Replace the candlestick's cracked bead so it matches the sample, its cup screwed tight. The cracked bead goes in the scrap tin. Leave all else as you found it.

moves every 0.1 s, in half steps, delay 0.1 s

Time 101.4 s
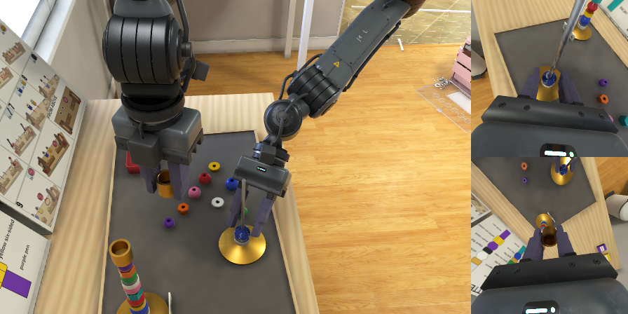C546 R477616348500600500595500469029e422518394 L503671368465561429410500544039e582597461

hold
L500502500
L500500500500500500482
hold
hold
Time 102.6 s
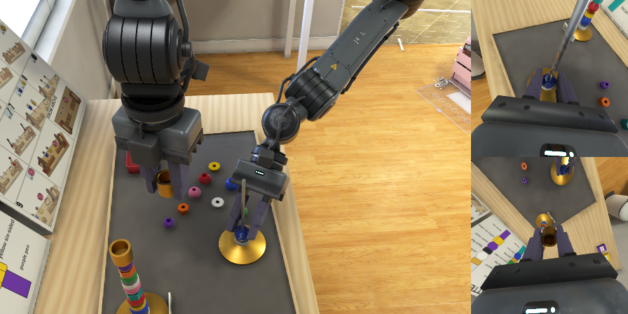C546 R477616348500600500595500469029e422518394 L502671368465562429410500544029e582596461

L502444499
L499422498
L500406500
L500398500
L500396497
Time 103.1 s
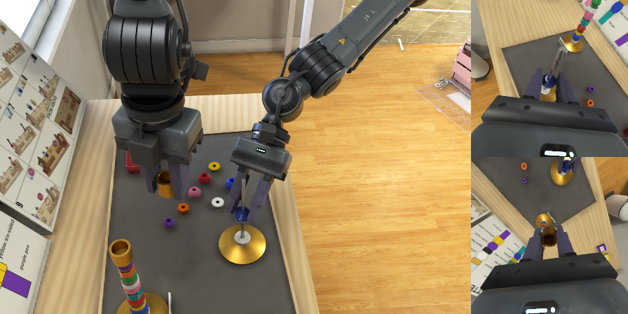C546 R477616348500600500595500469029e422518394 L502652368465561429410500544029e587586461

L499398498
L499402498
L498414501e506446492
L493444514
L484474531
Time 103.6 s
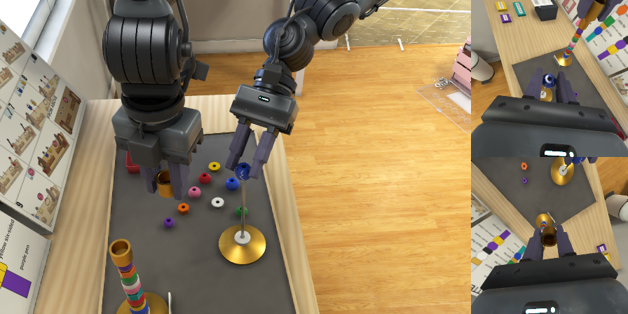C546 R477616348500600500595500469029e422518394 L502626368465561429410500544029e589573459

L470504551
L457524567500504500500
L445540575500514500500
L438548575500522500500
L432548572500526500500
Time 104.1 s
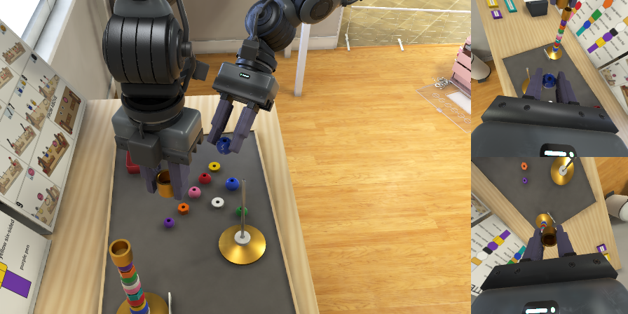C546 R477616348500600500595500469029e422518394 L491631385461562432413500550029e590579461

L432548572501526502500
L434550571501526502500e486534499
L435550572500526500500e483532496
L434550571500526500500
L434550571500526500500
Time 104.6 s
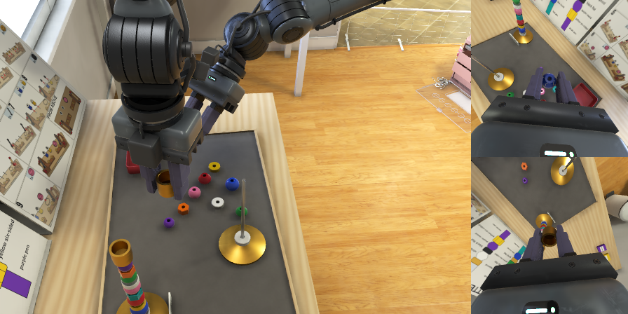C546 R477616348500600500595500469029e422518394 L473644405445562444428500570029e585589460

L435550572500526500500
L435548572501524502500
L440546568501522502500
L446542561500522500500
L462530542500516500500
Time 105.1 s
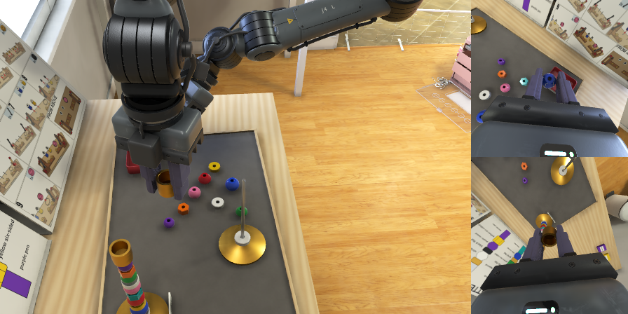C546 R477616348500600500595500469029e422518394 L455658424434562458446500584029e577600459

L478516526500510500500
L492508512
hold
L500500500
hold
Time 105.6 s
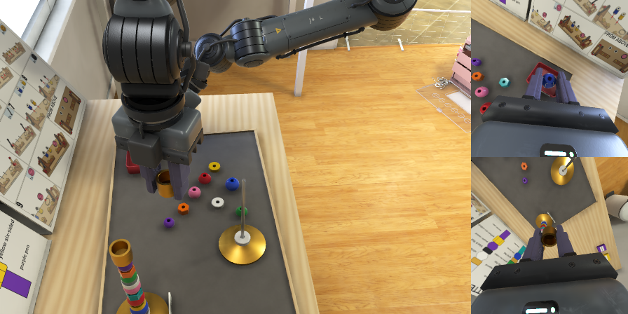C546 R477616348500600500595500469029e422518394 L451661429431562462452500588029e575602459

hold
L493508495
L484518490
L474536485
L472550482
L481554490
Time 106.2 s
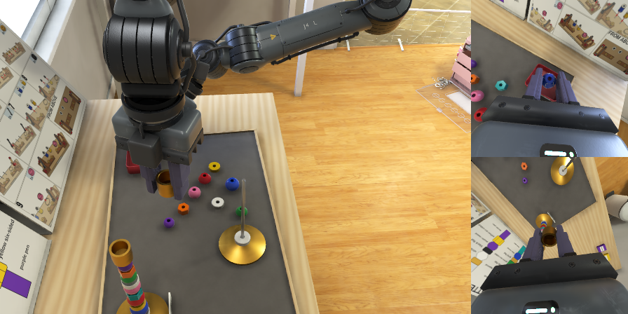C546 R477616348500600500595500469029e422518394 L447667427431562462452500588029e569607458

L493550498e483520504
L500536500
L502520499498500501510
L500510500500500500507
hold
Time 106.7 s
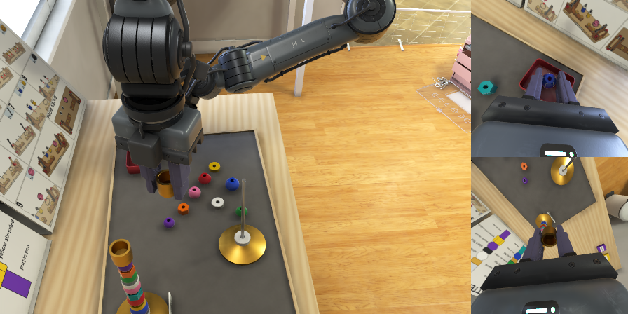C546 R477616348500600500595500469029e422518394 L445677426431562462452500588029e567611459

hold
hold
hold
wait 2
L500488500
L502474499
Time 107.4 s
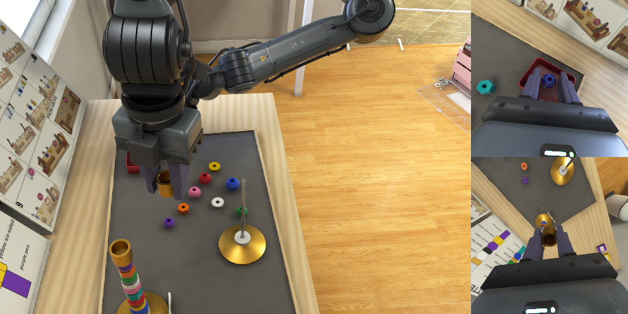C546 R477616348500600500595500469029e422518394 L445677426431562462452500587036e567610459

L504456499
L509444498500498500500
L523452494500492500500
L542468488500486500503
L567486480500478500500
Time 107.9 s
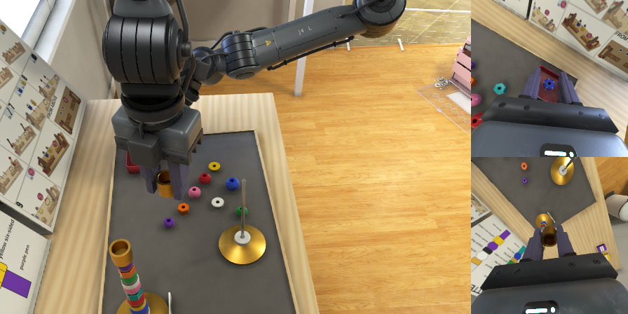C546 R477616348500600500595500469029e422518394 L449665425433562459448500585036e573605459

L588498474500472500500
L596506472500470500500
L598506473500470500505
L598506473498468501500e547490550
L599506472498468501500
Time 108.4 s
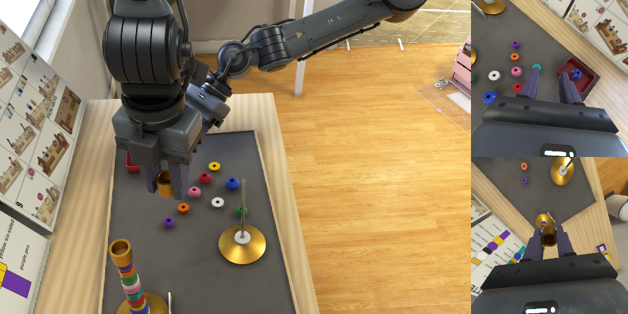C546 R477616348500600500595500469029e421518394 L474665417446562443427500568041e588602472

L598506473500470500500
L593508474500470500500
L576514478499474498500
L555520485499480498500
L530524493500490500500
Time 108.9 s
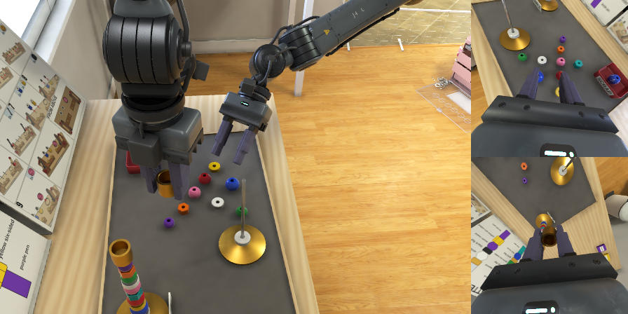C546 R477616348500600500595500469029e422518394 L498668411463561430412500547041e595601483

L513522497
L503514497
hold
hold
hold
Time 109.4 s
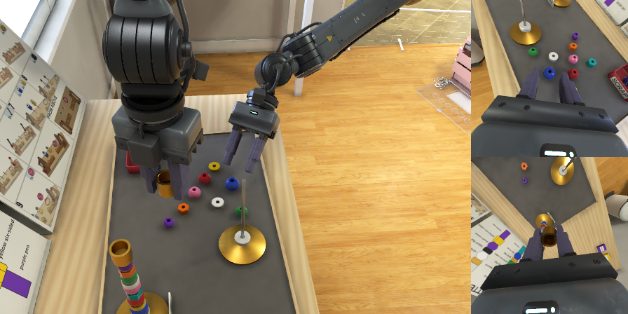C546 R477616348500600500595500469029e422518394 L501671410465561429410500544041e595602484

hold
L495506494
L492512484
L485522473
L484528469500498500497
L489528478
L495522491
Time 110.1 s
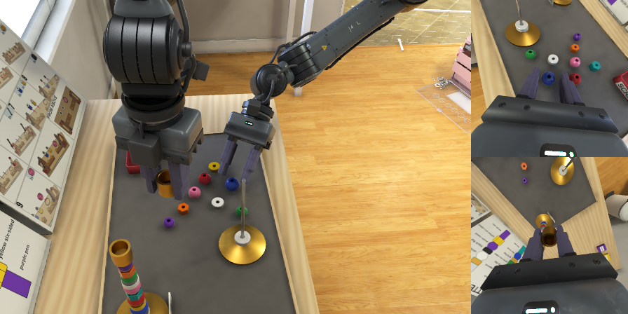C546 R477616348500600500595500469029e422518394 L497677404465561429410500544041e590606479

L502514499
hold
hold
L500500500500500500483
hold
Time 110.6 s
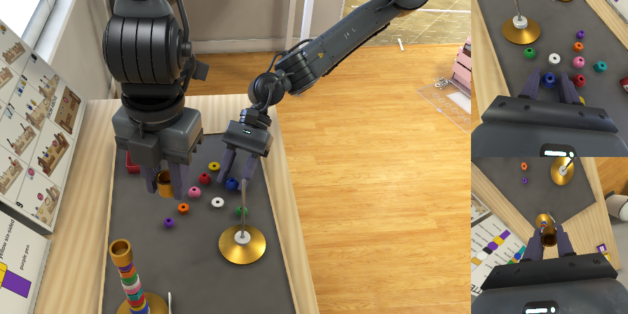C546 R477616348500600500595500469029e422518394 L497679404466561429410500543031e589607479

hold
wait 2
L500500500500502500490
hold
hold
L500486500
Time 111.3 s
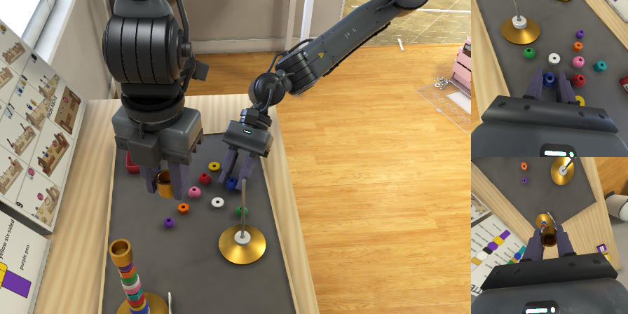C546 R477616348500600500595500469029e422518394 L497679404465561429410500544028e590606479

L500470500
L502446496e515470493
L502424490
L508412472
L514412457
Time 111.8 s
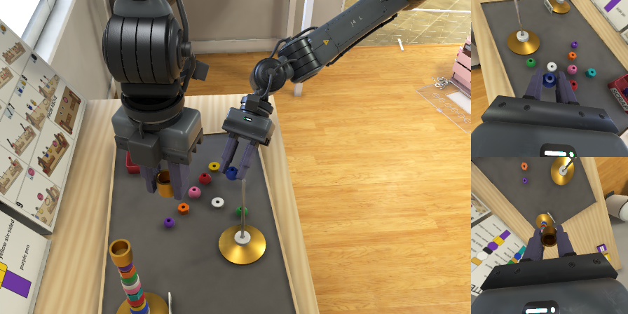C546 R477616348500600500595500469029e422518394 L498665402465561429410500544028e594598477

L516416445
L518418438
L520420436
L520422436
L518426441
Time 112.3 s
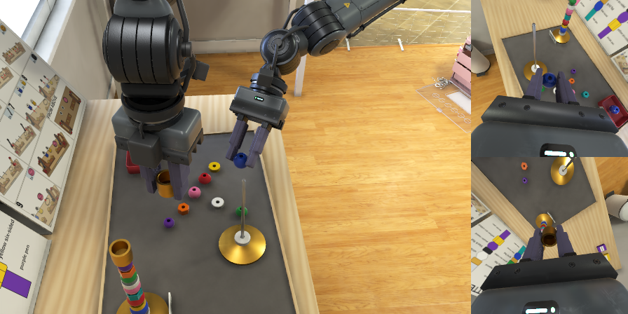C546 R477616348500600500595500469029e422518394 L503642386465561429410500544028e595584470

L516434447e493452472
L512454461502498499500
L506472476
L502486490
hold
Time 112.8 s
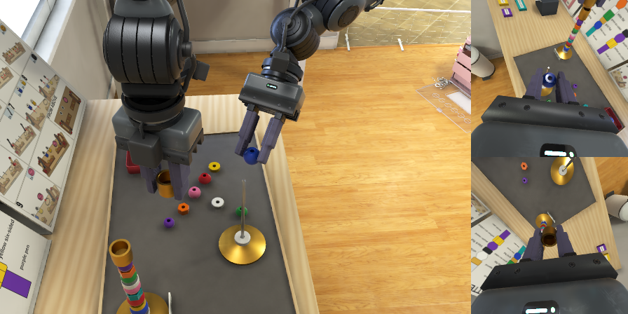C546 R477616348500600500595500469029e422518394 L506629375466562429410500543028e594576465

L500500500
hold
hold
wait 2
L496502493
L493502485
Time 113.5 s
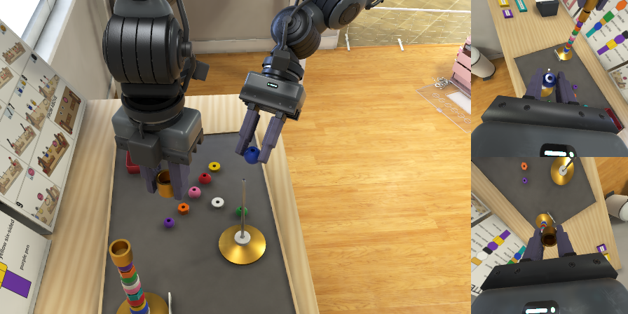C546 R477616348500600500595500469029e422518394 L506629375466562429410500543028e594576465

L488504473
L485504466
L487504472497500500500
L492504481
L496508493
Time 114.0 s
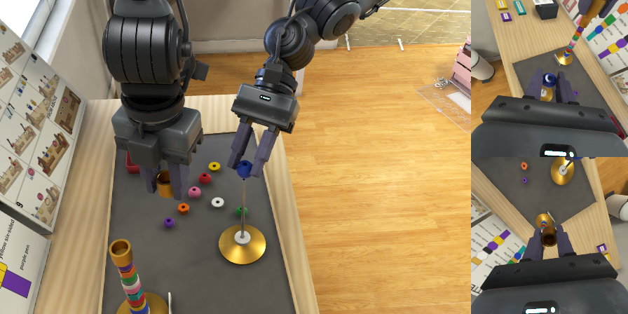C546 R477616348500600500595500469029e422518394 L503631368466561429410500544028e589577460

L500514497
L500522500
L500530500
L500548500
L500566500
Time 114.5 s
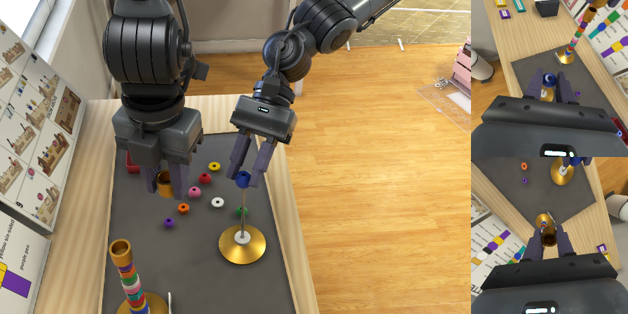C546 R477616348500600500595500469029e422518394 L502638367466561429410500544028e588582460

L500580500
L500590500
L500592500
L500588500
L501574502
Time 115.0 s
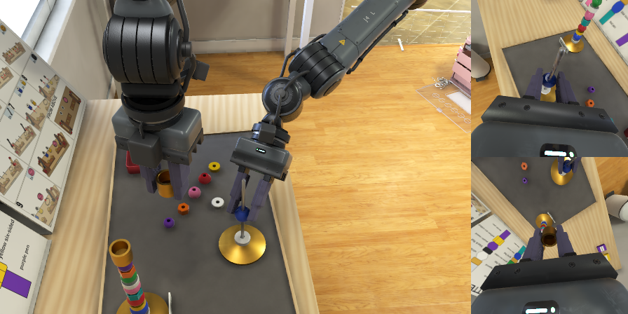C546 R477616348500600500595500469029e422518394 L502662367466561429410500544028e584594462

L501558502
L500538500
L500524500500500500511
L500510500e496498495
hold
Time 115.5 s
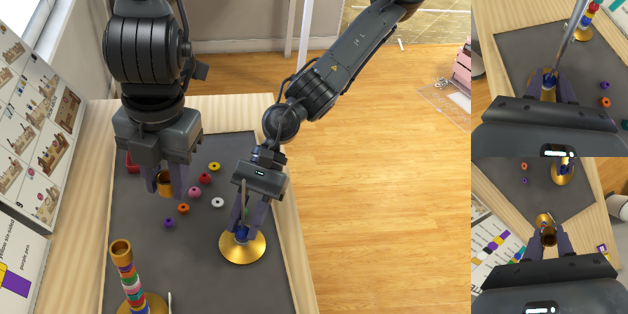C546 R477616348500600500595500469029e422518394 L502672368466561429410500544028e581599462

hold
hold
hold
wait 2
L506496510
L512494527
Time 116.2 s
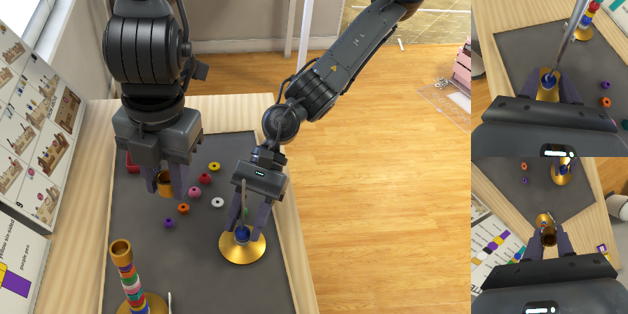C546 R477616348500600500595500469029e422518394 L502672368466561429410500544039e582598462

L517490548
L514488569
L498494585
L477502595501500502503
L464504598
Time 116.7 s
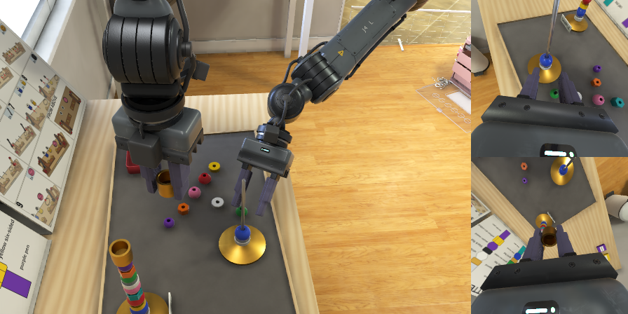C546 R477616348501600500595500469029e422518394 L504670386466561429410500544039e591598473

L464504598
L464506598
L466506596e502524527
L466504591
L470502580
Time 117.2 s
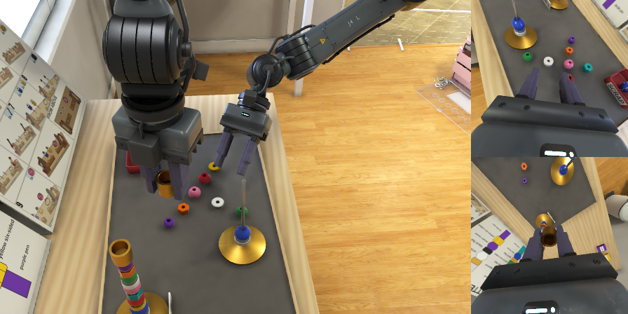C546 R477616348500600500595500469029e422518394 L495671413466562429410500544042e592605482

L478502558
L487502534
L494502515
L498500504
hold
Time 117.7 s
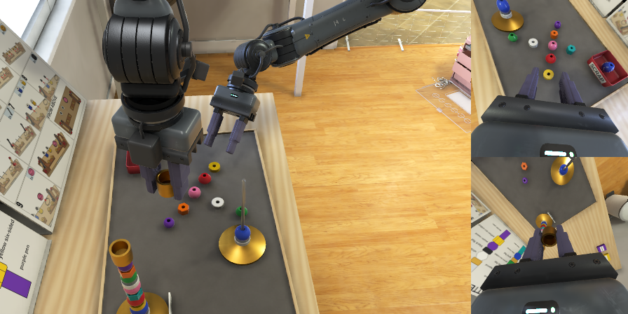C546 R477616348500600500595500469029e422518394 L491672424466562429410500543042e591609485

hold
hold
L496506493
L492514484
L485524473
L484530469500502500492
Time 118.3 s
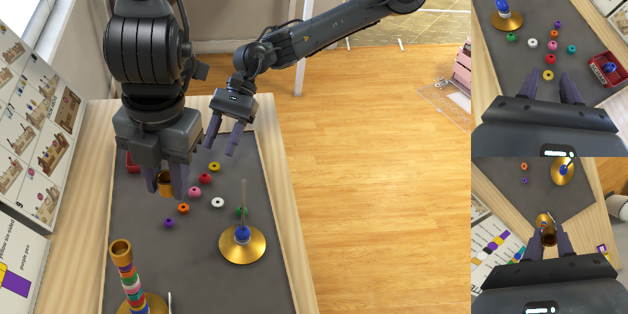C546 R477616348500600500595500469029e422518394 L489674422466561429410500543042e588611483

L489530478
L496524493
L500512500
L501504502
hold
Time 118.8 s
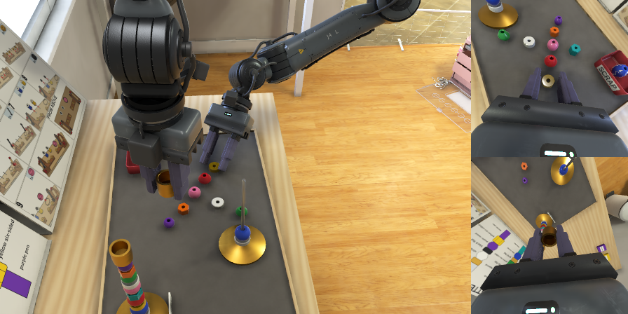C546 R477616348500600500595500469029e422518394 L487679418465561429410500544034e586613481

L500500500500500500482
hold
hold
hold
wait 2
L500488500
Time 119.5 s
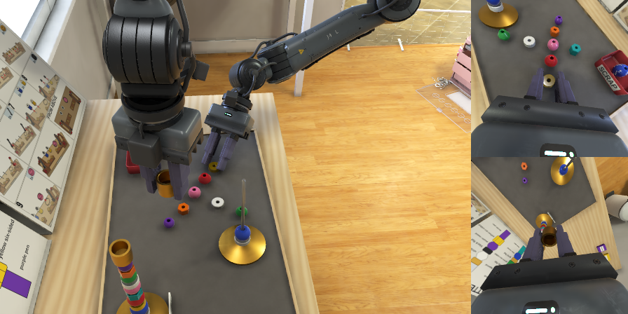C546 R477616348500600500595500469029e422518394 L487679418465561429410500544026e586613481

L502472499
L503446495
L505424488e521462488
L513420468
L523422447
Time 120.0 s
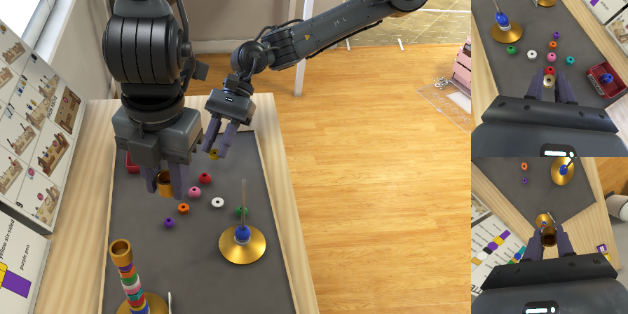C546 R477616348500600500595500469029e422518394 L489664415465561429410500544026e591605479

L530428433502500499500
L534434425
L534436422
L534438425
L534438425
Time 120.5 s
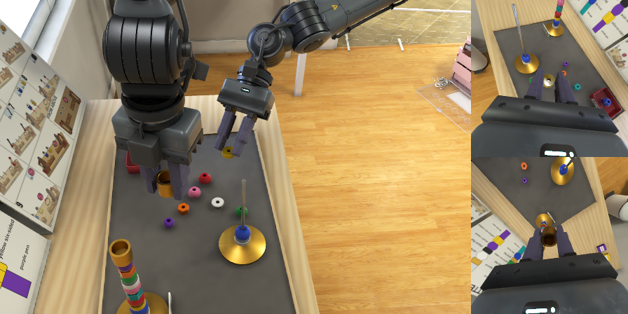C546 R477616348500600500595500469029e422518394 L498645395465562429410500544026e595590473

L534438425
L532442429e501452476
L528448437
L521462456
L512478474
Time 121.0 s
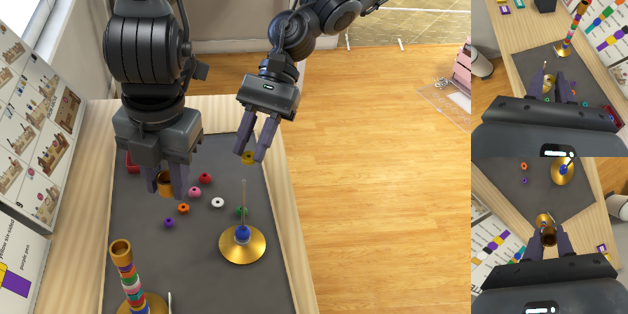C546 R477616348500600500595500469029e422518394 L506631377465562430410500544026e594579467

L505490488
hold
hold
hold
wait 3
L496502493
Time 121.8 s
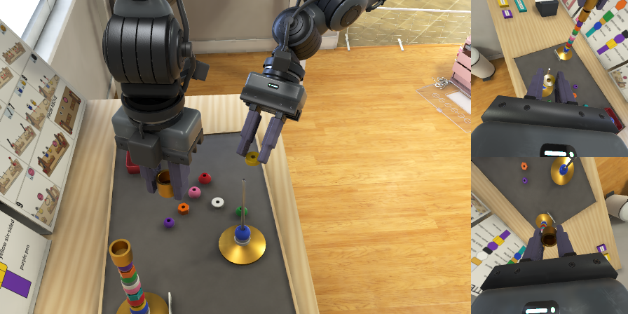C546 R477616348500600500595500469029e422518394 L506629375465562429410500544026e594578466

L493502485
L487504475
L483504467
L487504472
L492504481
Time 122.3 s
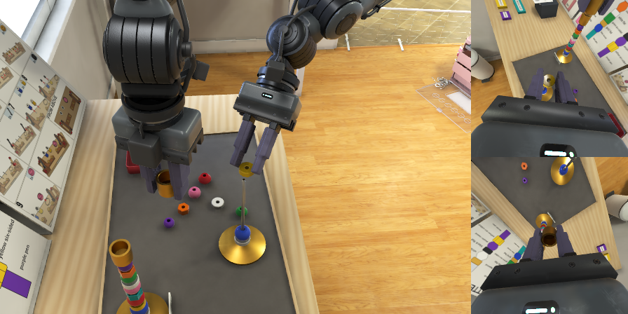C546 R477616348500600500595500469029e422518394 L503630369465562430410500544026e590579461

L495510491
L499516498
L500524500
L502536499
L500558500
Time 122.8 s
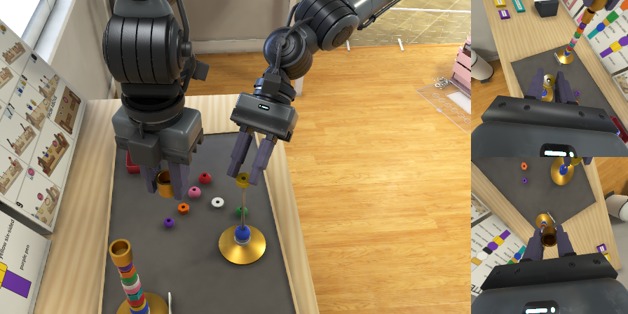C546 R477616348500600500595500469029e422518394 L502636368465562430410500544026e588582461

L500576500
L500590500
L501594502
L501584502e484536503
L498566501
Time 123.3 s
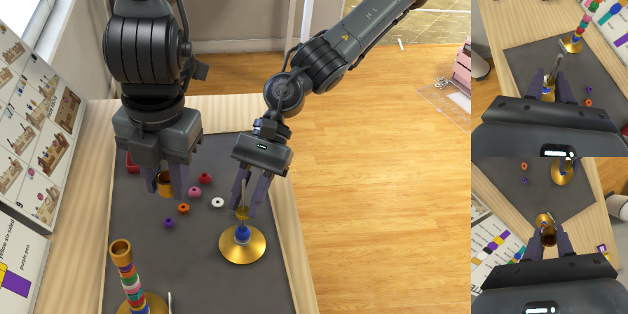C546 R477616348500600500595500469029e422518394 L502660368465562430410500544026e585594462

L500544500
L500526500500500500510
L500512500
hold
hold
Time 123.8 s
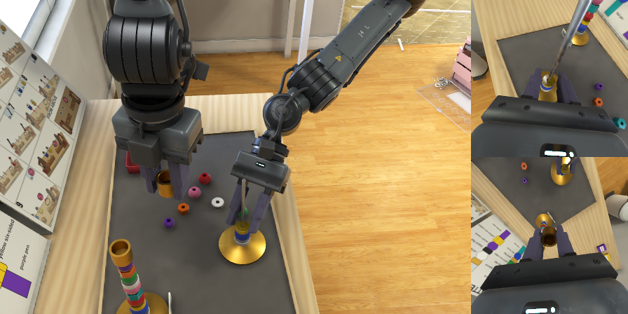C546 R477616348500600500595500469029e422518394 L502666368465562429410500544036e583597462

hold
hold
L506496510
L512492524
L516490547
L511490563500498500503
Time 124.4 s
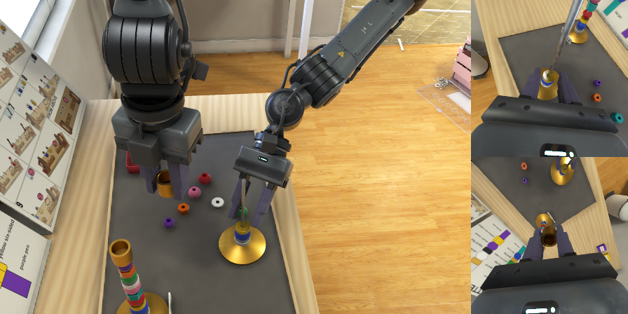C546 R477616348500600500595500469029e422518394 L505665373465562429410500544036e587596466

L490496576
L466502581498500501504
L451506585
L448508588500500500506e498522517
L448506588
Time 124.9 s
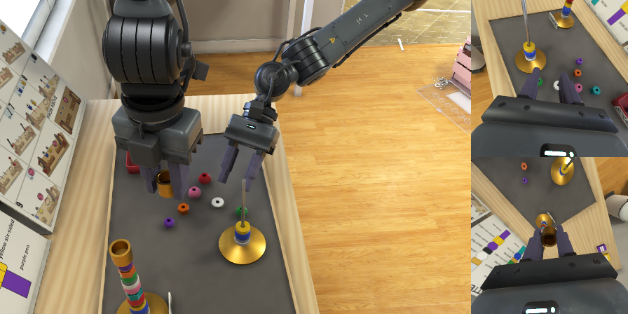C546 R477616348500600500595500469029e422518394 L496665396466562429410500544042e591600474

L450506584
L457514573
L467520557
L480524532
L492524512
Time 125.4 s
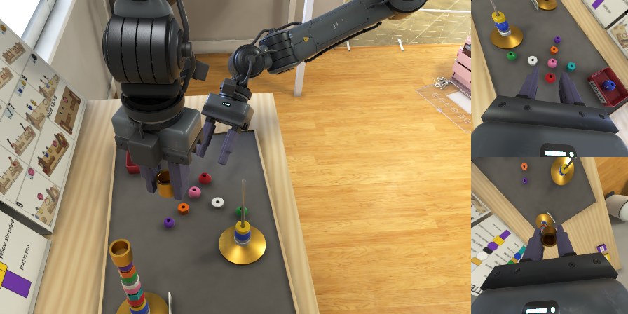C546 R477616348500600500595500469029e422518394 L486669414466562429410500544042e587608477

L498516501
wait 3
L500500500
hold
hold
L496506493
L492512484
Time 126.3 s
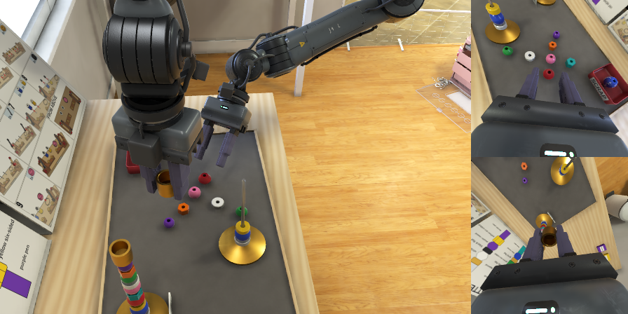C546 R477616348500600500595500469029e422518394 L486672414466562429410500544042e586610477

L487522475
L486530470500500500495
L490528479
L495522491
hold
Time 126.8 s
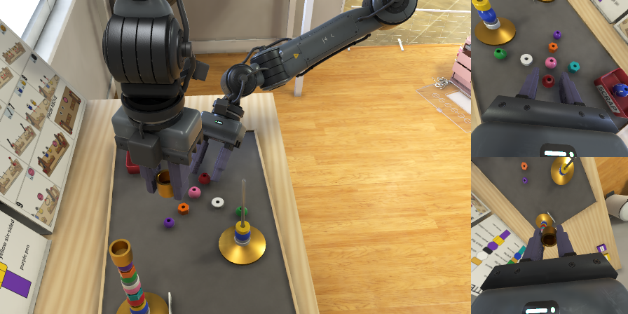C546 R477616348500600500595500469029e422518394 L483678408466562429410500544037e581613474

L500504500
hold
L500500500500500500482
hold
hold
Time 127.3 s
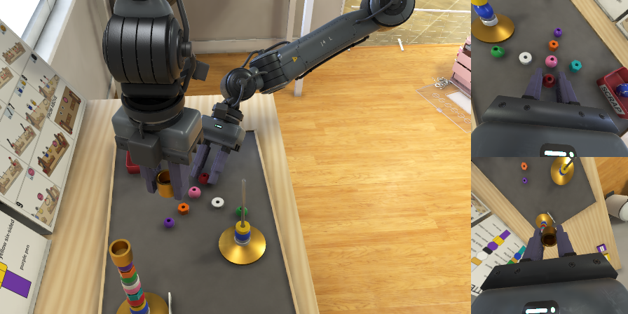C546 R477616348500600500595500469029e422518394 L482679408466562429410500544028e581613474

hold
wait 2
L502488499
L502474499
L503452497
L503432495e521468490
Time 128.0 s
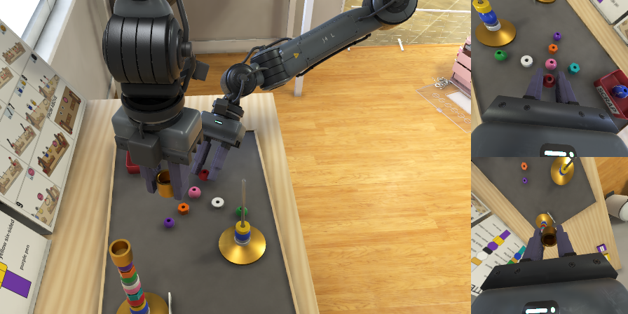C546 R477616348500600500595500469029e422518394 L483673408466562429410500544028e583611474

L516420479
L528420461
L536426449
L541432443
L544434440
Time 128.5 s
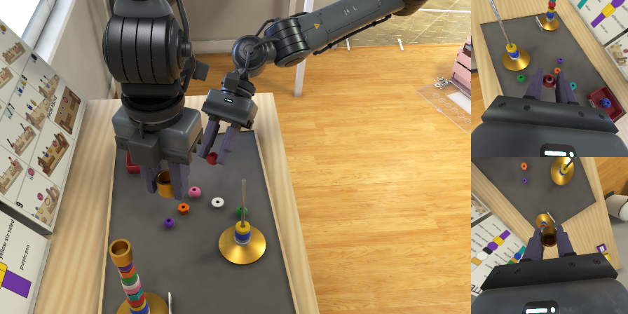C546 R477616348500600500595500469029e422518394 L490652397466561429410500544028e590599472

L544434440
L544434440
L544436440
L540440445
L536448452
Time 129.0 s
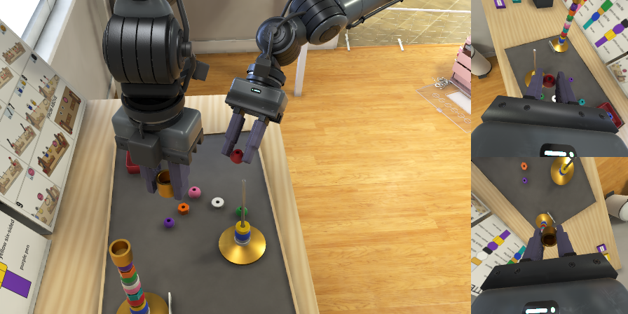C546 R477616348500600500595500469029e422518394 L502635381465562429410500544028e593586469

L526462465
L515476480
L506490492
L500498497
hold
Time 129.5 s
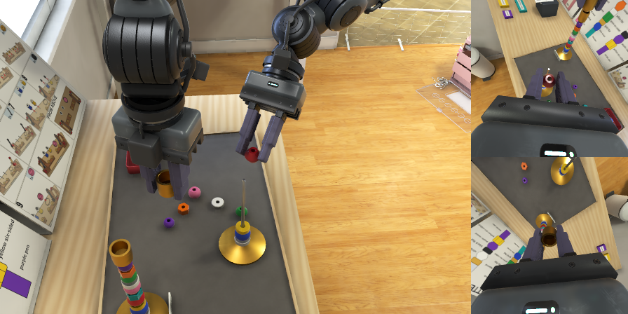C546 R477616348500600500595500469029e422518394 L506629376466562429410500544028e594583467

L500500500
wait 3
L496502493
L492502484e494494487
L487504472
L485504466
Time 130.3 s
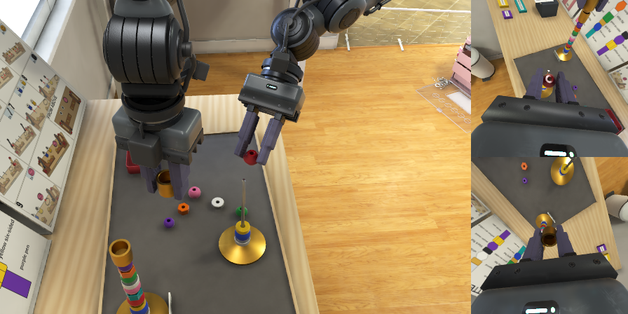C546 R477616348500600500595500469029e422518394 L505629373466562429410500544028e592582465

L487504472
L492504481
L497508490
L497516497
L500524500
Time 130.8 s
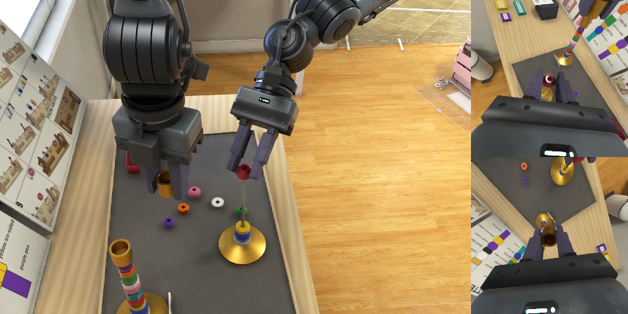C546 R477616348500600500595500469029e422518394 L502631367466562429410500544028e588583461

L501532502
L501550502
L500570500
L500584500
L500590500
